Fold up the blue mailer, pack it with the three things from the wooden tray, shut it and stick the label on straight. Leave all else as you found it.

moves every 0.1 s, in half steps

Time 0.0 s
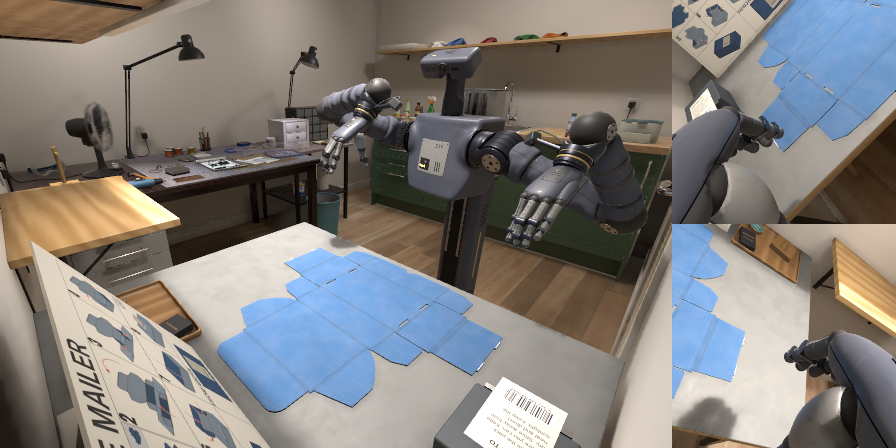C523 R507557478500600500414500449096t515488623i521606624m504606625r487607622l472604602e493524562 L598572403500600500586500551096t515512623i521394624m504394625r487393622l472396602e673576438

hold
R500498500 L500498500
R500492500e500492500 L500490500e500492500
R500482500e500482500 L500482500e500482500
R500474502e500474500 L500474502e500474502
R500466502e500466500 L500466502e500466502
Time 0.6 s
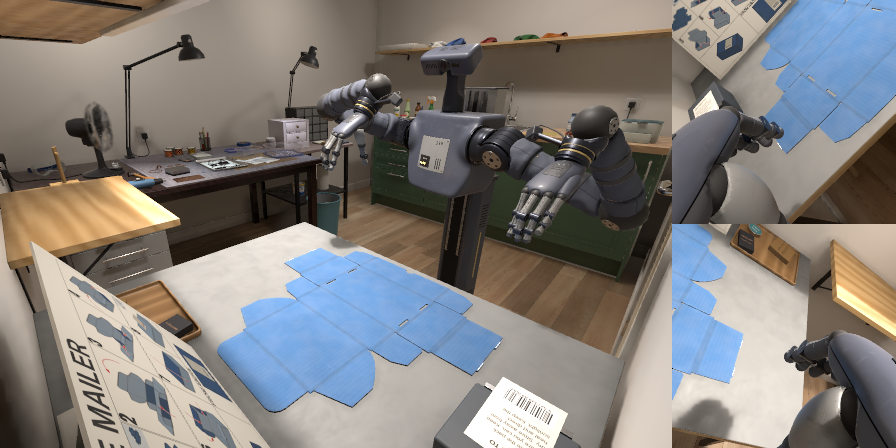C523 R507553478500600500414500449096t515488623i521606624m504606625r487607622l472604602e493521562 L598568403500600500586500551096t515512623i521394624m504394625r487393622l472396602e673573438

R500458502e500458500 L500458500e500458500
R500452500e500454500 L500452500e500454498
R500500502 L500498502500500500500
hold
hold
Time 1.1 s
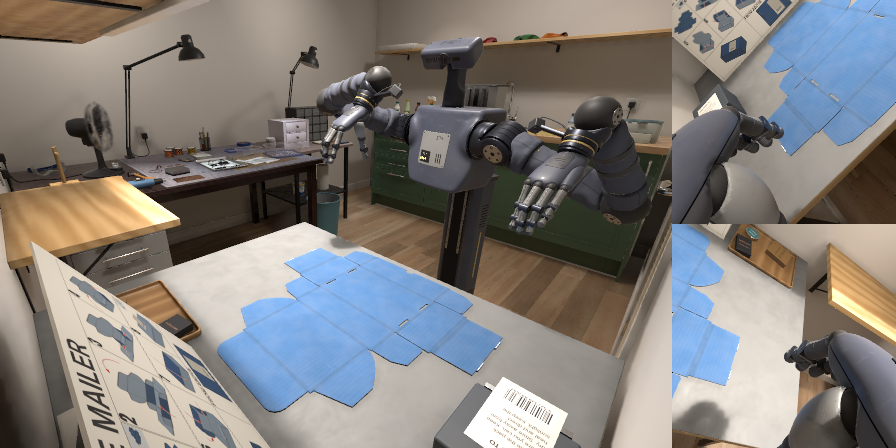C523 R507549478500600500414500449096t515488623i521606624m504606625r487607622l472604602e493517562 L598565403500600500586500551096t515512623i521394624m504394625r487393622l472396602e673570438

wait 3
Li499500500m500505500r500501500
Li497500500m500529496r500518501l500505503
Li496500500m501553477r501548490l503533506
Li495500500m502551460r502562461l507560489
Lm502529456r502542450l507556459
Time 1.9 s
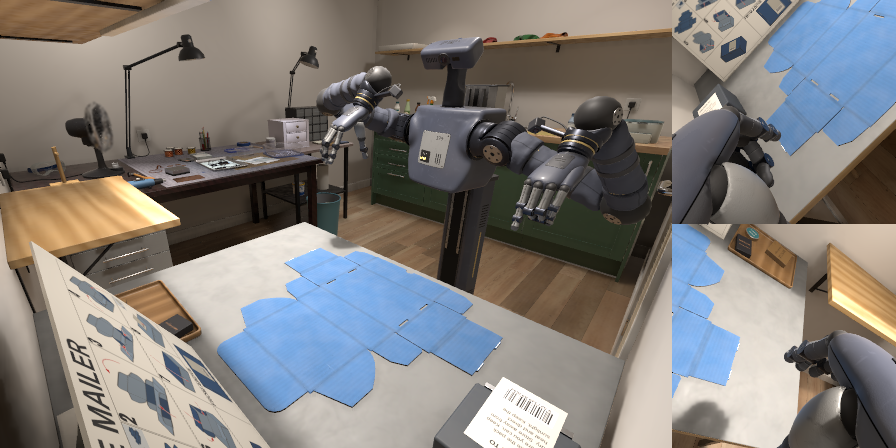C523 R507549478500600500414500449096t515488623i521606624m504606625r487607622l472604602e493517562 L598565403500600500586500551074t515512623i516395624m505452593r489454596l477447600e673570438

Lr501515459l502527455
Lm500501490l501504474
Lm500501497l500499493
Lr501500498l501500498
Rm500499500 Ll501500498
Ri498500500m500488501r500494501l500499500 Lr500500499l501500498
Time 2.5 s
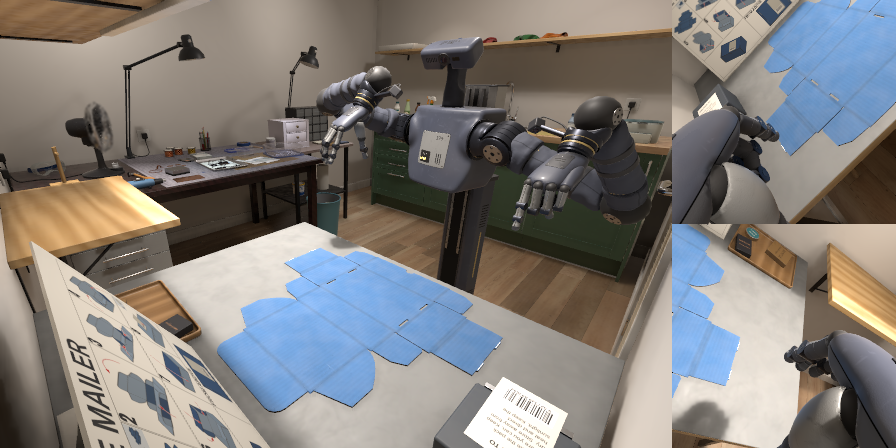C523 R507549478500600500414500449096t515488623i521606624m504606625r487607622l472604602e493517562 L598565403500600500586500551072t515512623i515395624m506457574r490459567l479461562e673570438

Ri496500500m500457488r500467498l502482507 Ll500500498
Ri495500500m502443464r502439474l505451500
Rm502458455r502446453l507438474
Ri498500500m502482467r504472453l505459454
Rl503486463
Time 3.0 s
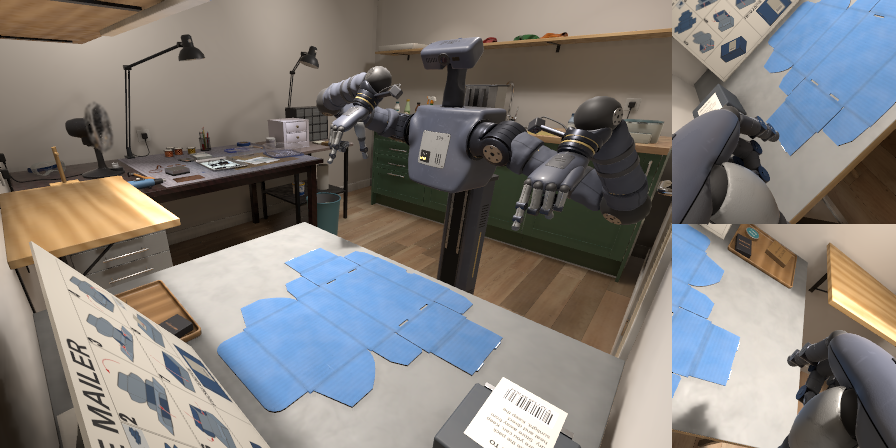C523 R507549478500600500414500449072t515488623i516604624m506545582r490540578l478538579e493517562 L598565403500600500586500551072t515512623i515395624m506457574r490460566l479461560e673570438

Rm500498493r500499492l500501483
Rr500500495l501500494
Rm500500497r500501496l501500496
Rr500500498
Rr500500499
hold
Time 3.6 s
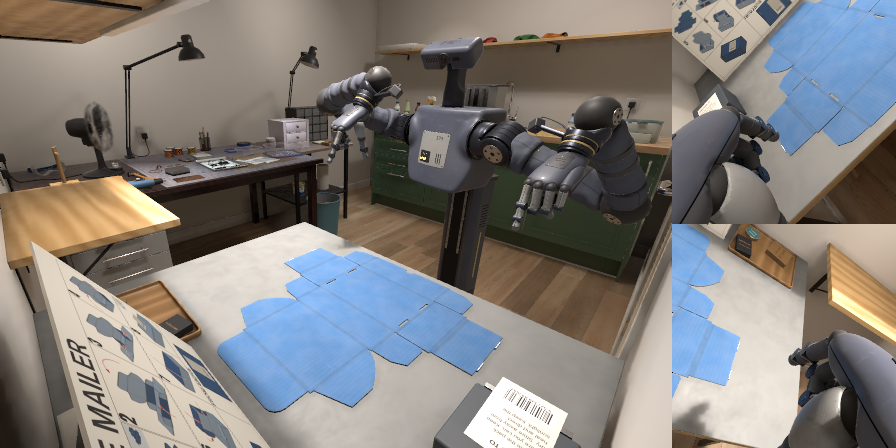C523 R507549478500600500414500449072t515488623i515606624m506543574r490540566l479539560e493517562 L598565403500600500586500551072t515512623i515395624m506457574r490460566l479461560e673570438

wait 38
L500498502
L492498505498506500500
L475496511498516502500
L452494521496528504500
L425490532494540505500
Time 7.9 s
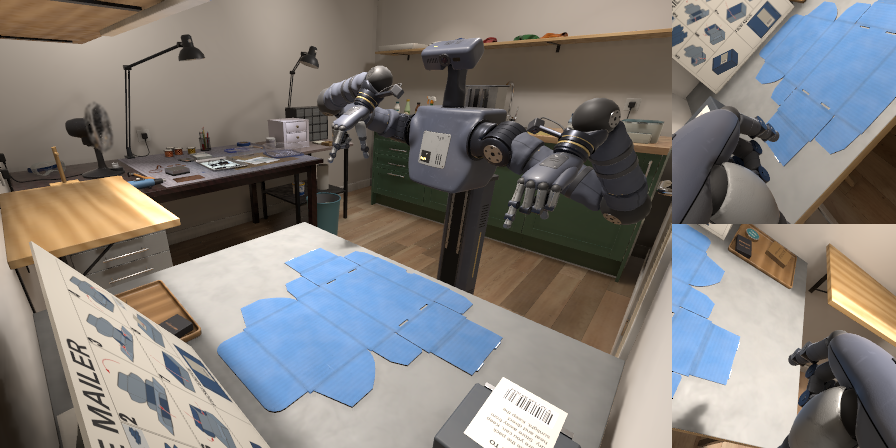C523 R507549479500600500414500449072t515488623i515606624m506543574r490540566l479539560e493518562 L595565405498600501589502546072t515512623i515395624m506457574r490460566l479461560e673570437

L503502494500496498500
hold
hold
L500500500
hold
R500500500 L502498500
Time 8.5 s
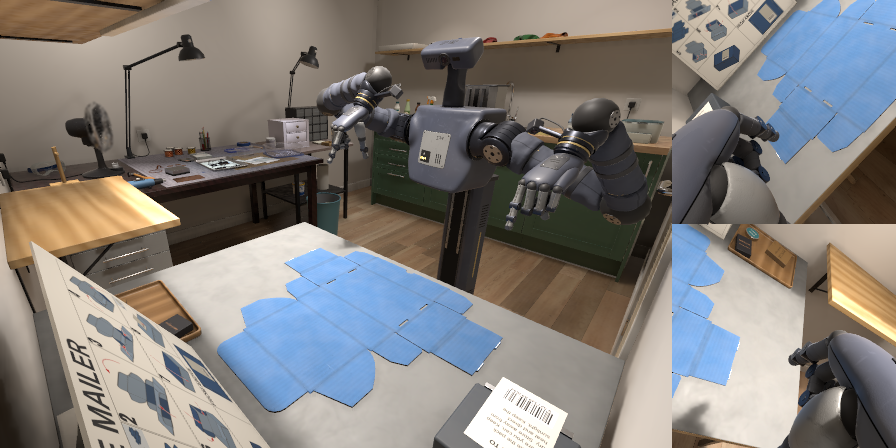C523 R507549478500600500414500449072t515488623i515606624m506543574r490540566l479539560e493517562 L596566404498600501588501547072t515512623i515395624m506457574r490460566l479461560e673570437

hold
hold
hold
hold
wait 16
Le494508499
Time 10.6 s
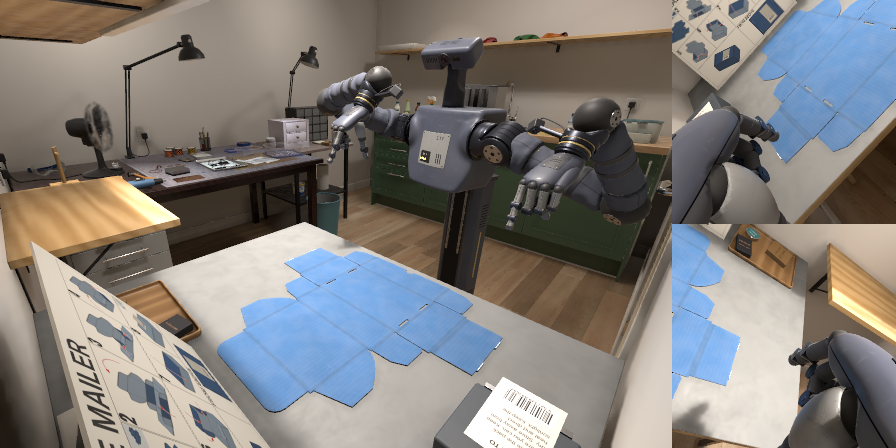C523 R507549478500600500414500449072t515488623i515606624m506543574r490540566l479539560e493518562 L596566404498600501588501547072t515512623i515395624m506457574r490460566l479461560e673570437

Le483520496
Le475528493
Le471530491
Le469530491
Le465528492
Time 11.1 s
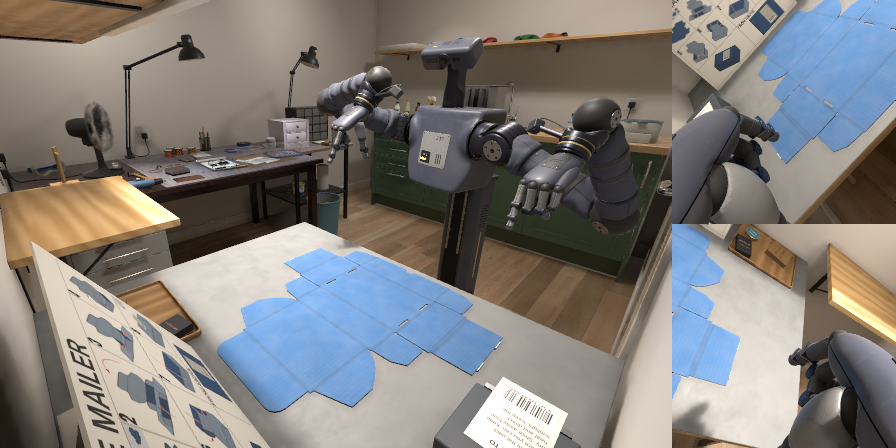C523 R507550478500600500414500449072t515488623i515606624m506543574r490540566l479539560e493518562 L596566404498600501588501547072t515512623i515395624m506457574r490460566l479461560e666577435

L500500502e463528492
Le461528492
Le467520493
L498498500
hold
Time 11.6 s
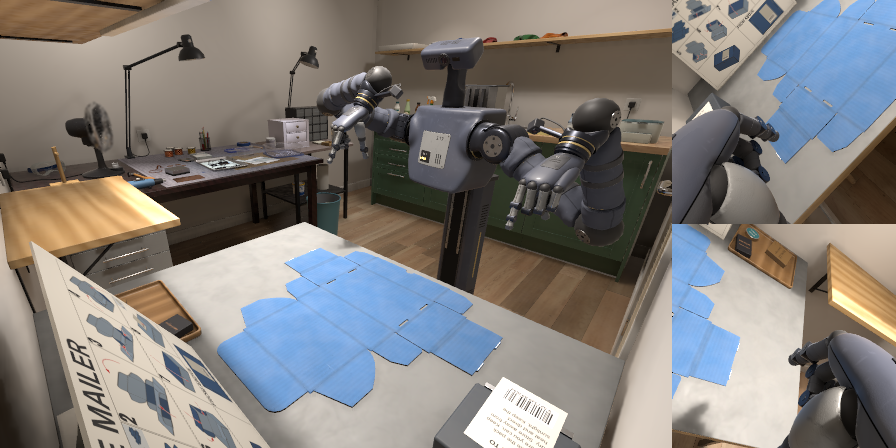C523 R507549478500600500414500449072t515488623i515606624m506543574r490540566l479539560e493518562 L596566404498600501588501547072t515512623i515395624m506457574r490460566l479461560e658583434

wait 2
L500500500
hold
R500498502 L500498500
R500492502e500492500 L500492500e500492500
R500482500e500482500 L500482502e500482502
R500472500e500472500 L500472502e500474502
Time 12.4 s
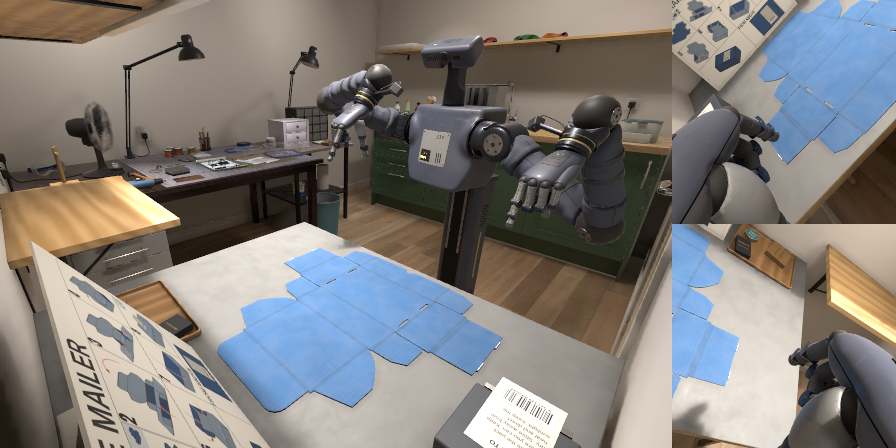C523 R507548478500600500414500449072t515488623i515606624m506543574r490540566l479539560e493516562 L596564404498600501588501547072t515512623i515395624m506457574r490460566l479461560e658580434

R500466500e500466500 L500466500e500466502
R500458500e500458500 L500458500e500458500
R500450500e502452500 L500450500e500452498
R500442502e502450500 L500442502e499446494
R500446502e502452500 L500446502e500448496
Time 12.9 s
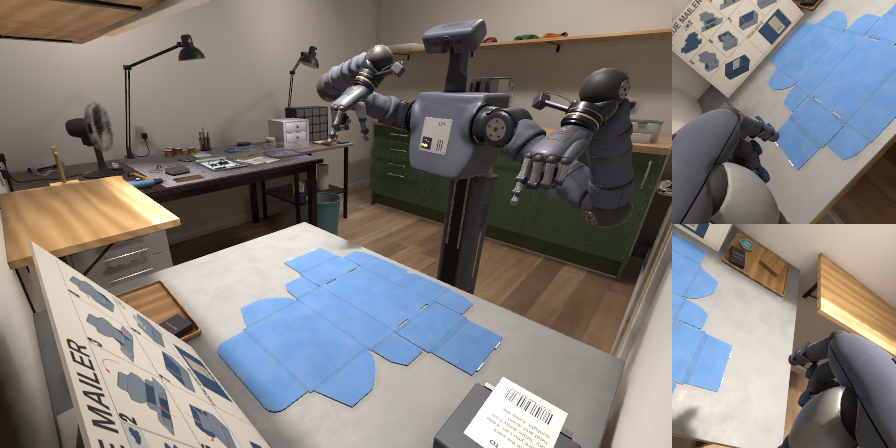C523 R507535478500600500414500449072t515488623i515606624m506543574r490540566l479539560e493504562 L596551404498600501588501547072t515512623i515395624m506457574r490460566l479461560e658568433

R502454500e500454500 L500454500e500456500
R500456500e500454500 L500456500e500456500
R500456500e500456500 L500456500e502456500
R500458500e500458500 L500458500e502458500
R500462500e500460500 L500460500e500462502
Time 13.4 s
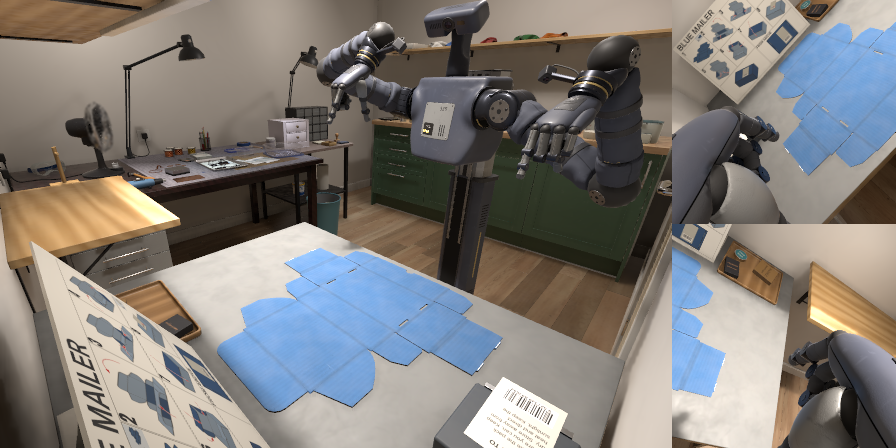C523 R507523478500600500414500449072t515488623i515606624m506543574r490540566l479539560e493492562 L596539404498600501588501547072t515512623i515395624m506457574r490460566l479461560e658556433

R500460500e500458500 L500458500e500460502
R500456502e500458500 L500456502e500458500
R500458502e500458500 L500458502e500460500
R500458500e500458500 L500458500e500458500
R500456500e500456500 L500456500e500456500
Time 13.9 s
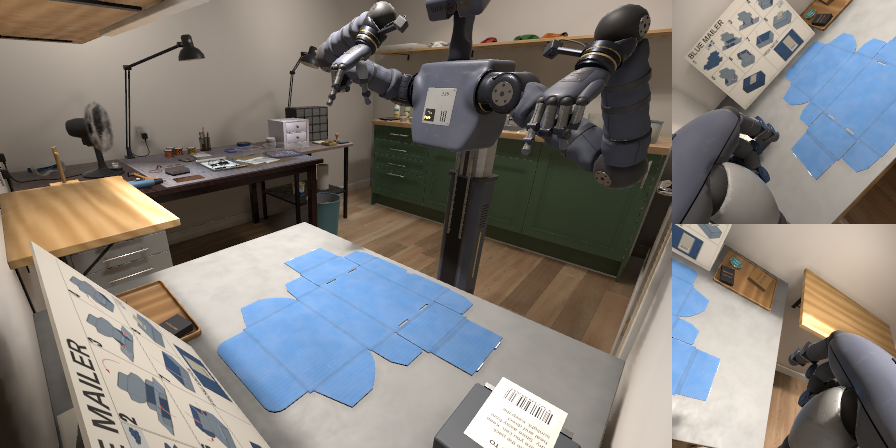C523 R507512478500600500414500449072t515488623i515606624m506543574r490540566l479539560e493480562 L596528404498600501588501547072t515512623i515395624m506457574r490460566l479461560e658545433

R500454500e500456500 L500456500e500456500
R500456502e500458500 L500456500e500458500
R500458502e500458500 L500458502e500458500
R500460500e500458500 L500458502e500460500
R500460500e500460500 L500460500e500460502
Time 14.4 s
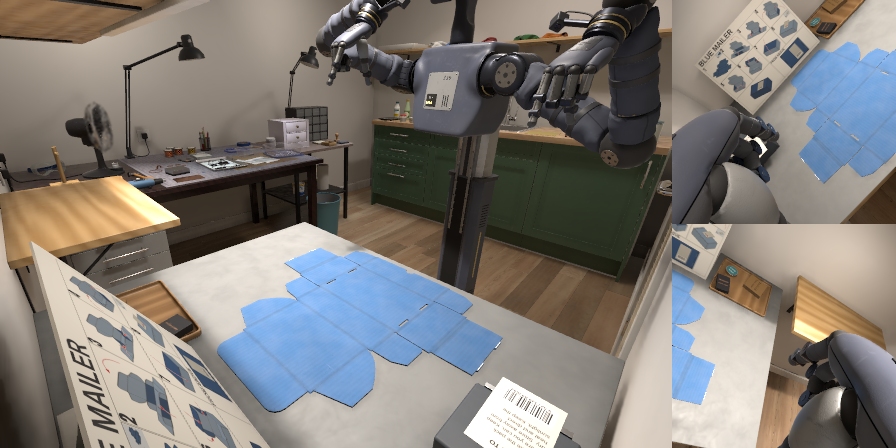C523 R507500478500600500414500449072t515488623i515606624m506543574r490540566l479539560e493469562 L596516404498600501588501547072t515512623i515395624m506457574r490460566l479461560e658533433

R500460500e500460500 L500460500e500460502
R500458500e500458500 L500458500e500458500
R500458500e500458500 L500458500e500458500
R500458502e500458500 L500458500e500458500
R500460502e500460500 L500460502e500462502
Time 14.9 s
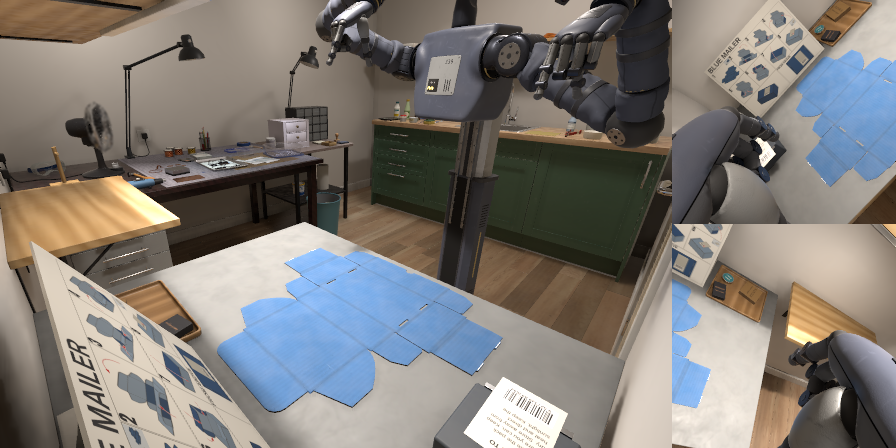C523 R507489478500600500414500449072t515488623i515606624m506543574r490540566l479539560e493458562 L596505404498600501588501547072t515512623i515395624m506457574r490460566l479461560e658522433

R500468500e498464500 L500468502e501466506
R500476500e498472500 L500476500e501476506
R500486500e498482500 L500486500e500486502
hold
hold
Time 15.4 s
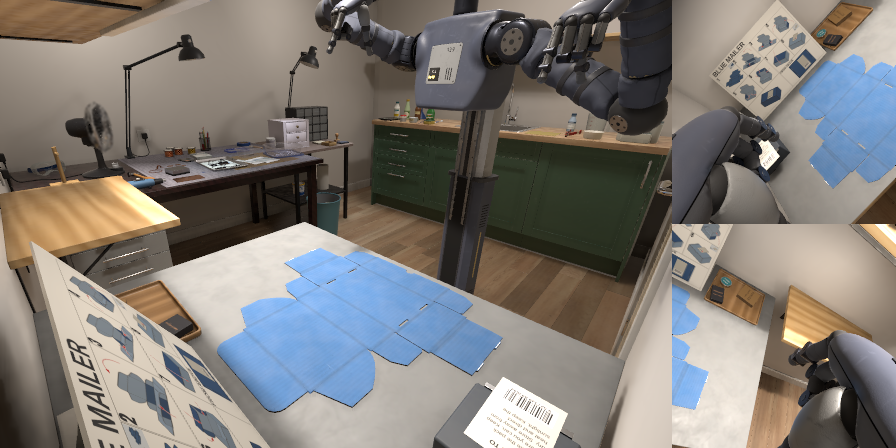C523 R507483478500600500414500449072t515488623i515606624m506543574r490540566l479539560e493451562 L596500404498600501588501547072t515512623i515395624m506457574r490460566l479461560e658516434

hold
L500498500
L496506500500504500500
L490520499502508498500
L480536498504514498500e486518505
L470554497506520495500e477528506
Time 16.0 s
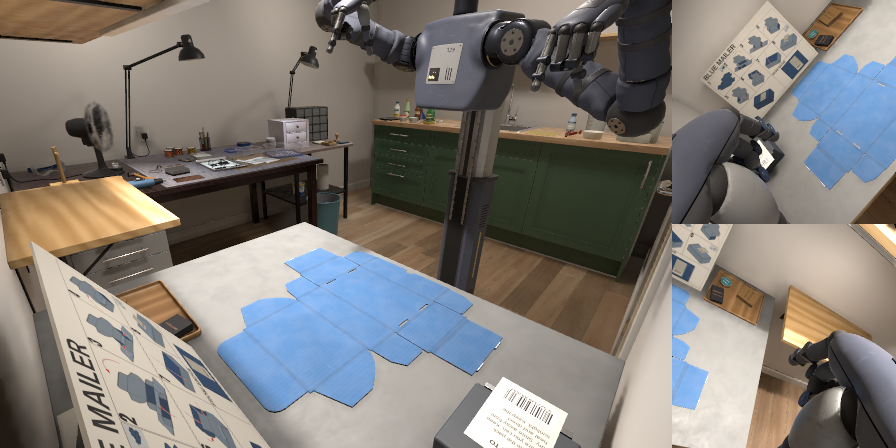C523 R507483478500600500414500449072t515488623i515606624m506543574r490540566l479539560e493451562 L594504404500600502591499542072t515512623i515395624m506457574r490460566l479461560e657518435

L458572500508528495500e473536511
L446586508508534495500e469540513
L437598517506540495500e462544518
L426606528506546497500e456548521
L418612541506550499500e450548523
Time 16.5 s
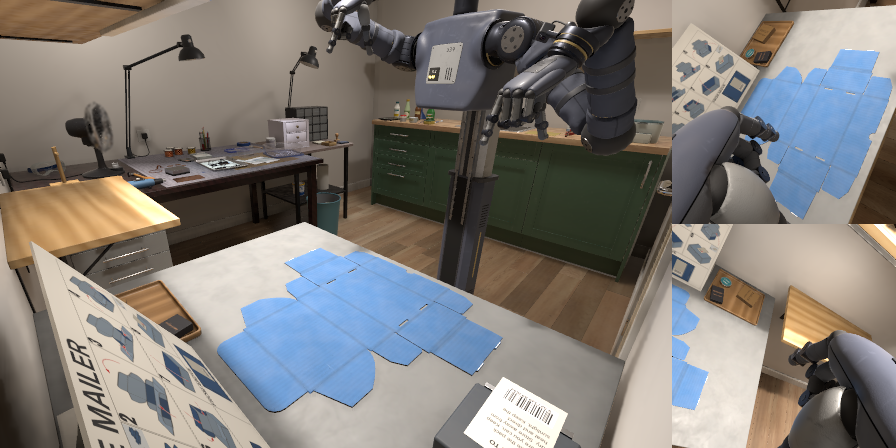C523 R507483478500600500414500449072t515488623i515606624m506543574r490540566l479539560e493451562 L579528407506599508599493509072t515512623i515395624m506457574r490460566l479461560e648529438

L409614556504554500500e444548526
L405612568502556502500e441546528
L404608580501558506500e441544528
L407598590499558508500e441538530
L411586596499556508500e441532530
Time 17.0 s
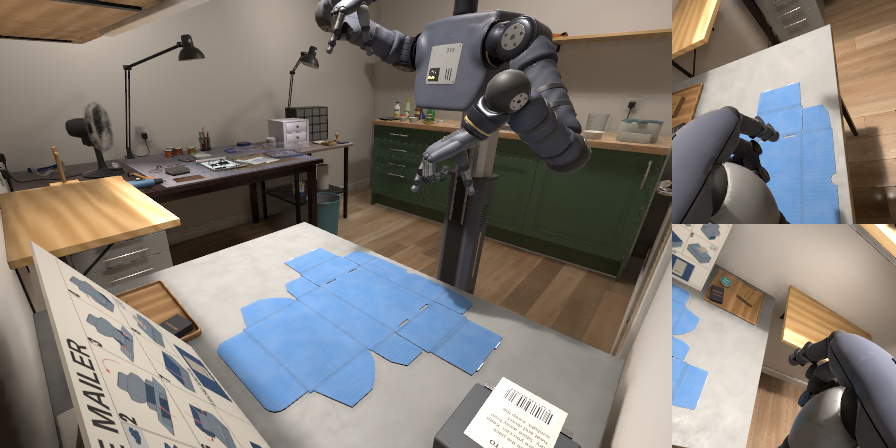C523 R507483478500600500414500449072t515488623i515606624m506543574r490540566l479539560e493451562 L554558426509599506590495457072t515512623i515395624m506457574r490460566l479461560e632541445

L420574597497554510500
L431564592497548510500
L442550582497542510500
L455538569497534510500
L469526551497526508500
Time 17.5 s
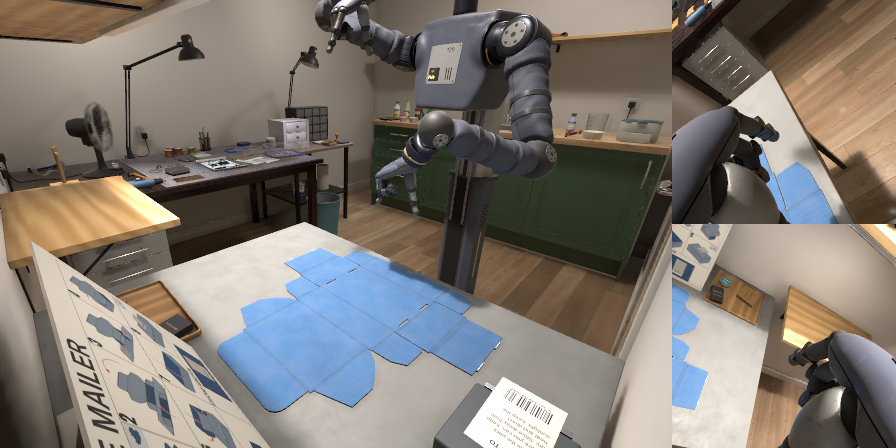C523 R507483478500600500414500449072t515488623i515606624m506543574r490540566l479539560e493451562 L536574448502600501565499424072t515512623i515395624m506457574r490460566l479461560e619546451

L481516534498516504500
L492506517
hold
hold
hold
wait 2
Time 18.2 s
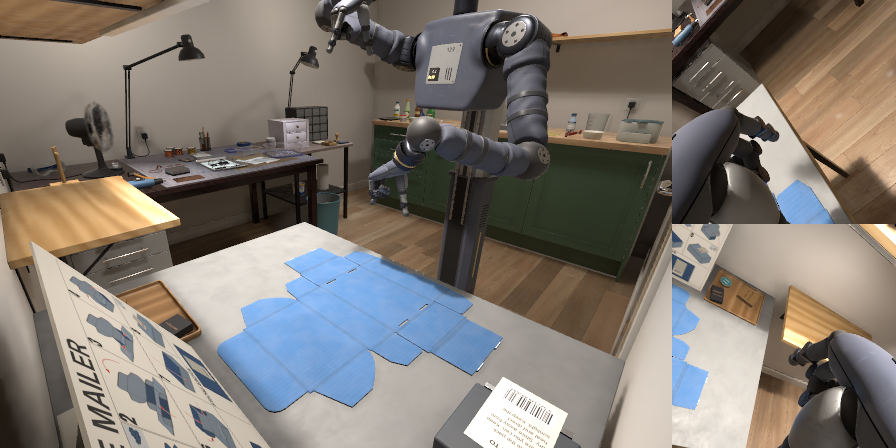C523 R507483478500600500414500449072t515488623i515606624m506543574r490540566l479539560e493451562 L533576453500600500559500419072t515512623i515395624m506457574r490460566l479461560e617546453

R502504500500500496500
R510512495497498490500
R519522492494498485500
R531530487492498477500e492522503
R543536484489496467500e490528503
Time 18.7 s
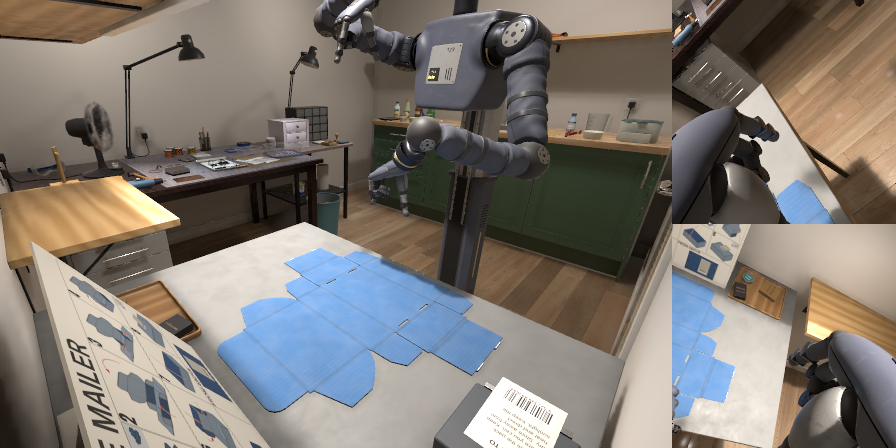C523 R513489476515599496416510447072t515488623i515606624m506543574r490540566l479539560e492455562 L533576453500600500559500419072t515512623i515395624m506457574r490460566l479461560e617547453

R554542482487496457500e487538507
R564544481486500447500e486550505
R575540482485502437500e485560510
R583532481485504429500e487564509
R589520485484510421500e487576513
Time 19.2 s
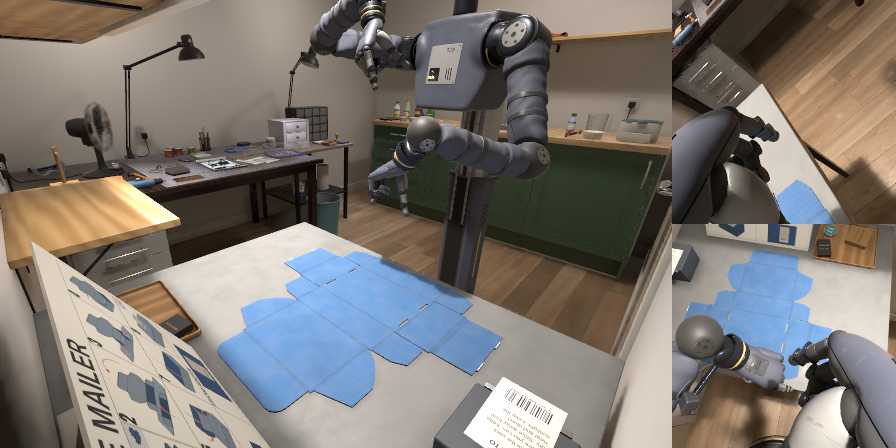C523 R534498470564575483431547445072t515488623i515606624m506543574r490540566l479539560e488468564 L533576453500600500559500419072t515512623i515395624m506457574r490460566l479461560e617547453

R591506486487514411500e490584517
R585492489490518403500e494588521
R573476490495522396500e499592524
R553460490499528390500e503594530
R527448489504532383500e509598533
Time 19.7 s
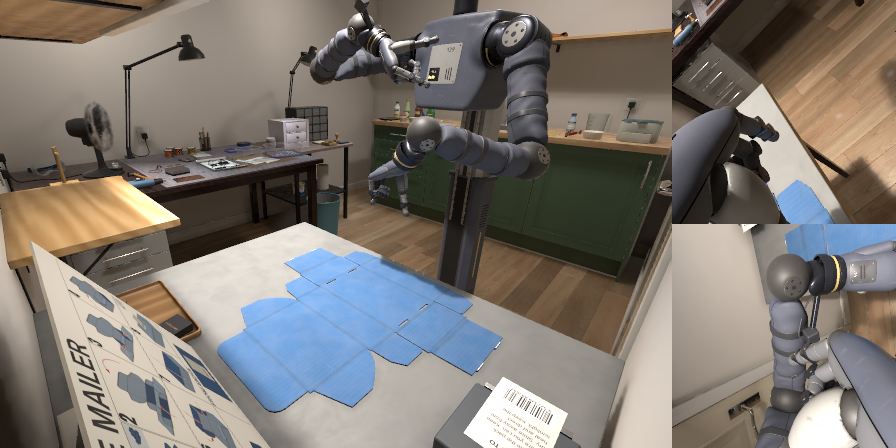C523 R555489466592493462486586451072t515488623i515606624m506543574r490540566l479539560e487491569 L533576453500600500559500419072t515512623i515395624m506457574r490460566l479461560e617546453

R501434488505532379500e515592531
R474426487507532377500e521588528
R444430488511532376500 L500500500
R417446493515532374500
R393472499517530370500
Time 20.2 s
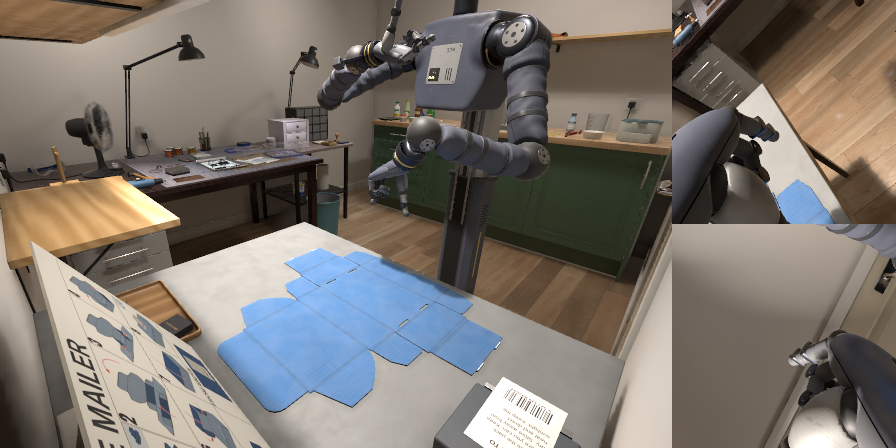C523 R539470462522426436565560453072t515488623i515606624m506543574r490540566l479539560e493514577 L533576453500600500559500419072t515512623i515395624m506457574r490460566l479461560e617547453

R378502507517528370500
R371534513517528370500
R371564519517528370500
R380594529517528372500
R395620539515528376500e554562541
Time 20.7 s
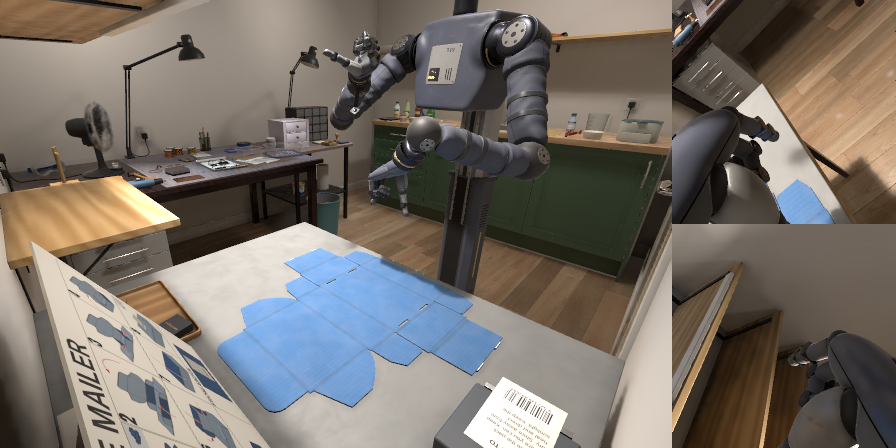C523 R502487467432471432573476436072t515488623i515606624m506543574r490540566l479539560e504533587 L533576453500600500559500419072t515512623i515395624m506457574r490460566l479461560e617547453

R415638549514530382500e555554543
R436648557514530388500e556548540
R460652562515532392500e556544538
R483650568514532400500e554538537
R501644572515534408500e550532537
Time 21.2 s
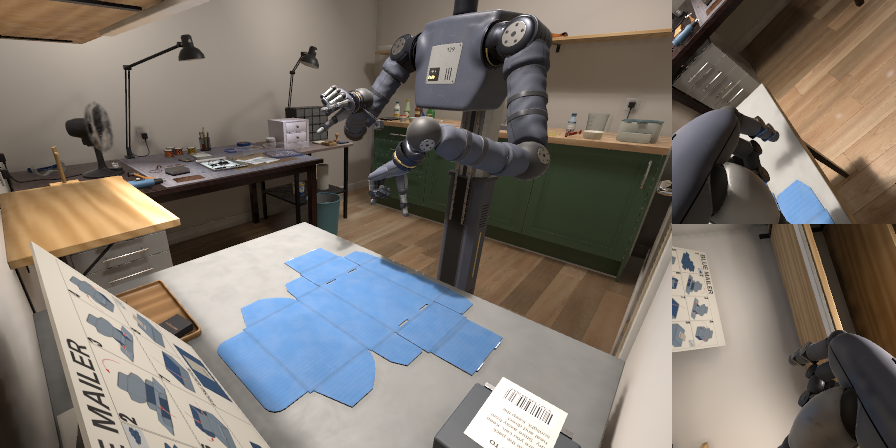C523 R489530484429555455507443418072t515488623i515606624m506543574r490540566l479539560e518545599 L533576453500600500559500419072t515512623i515395624m506457574r490460566l479461560e617546453

R516634573515532416500e548526533
R528620572516532424500e546522531
R537606570517530432500e541518528
R541590566516526442500e537514524
R542574560515524450500e533512523
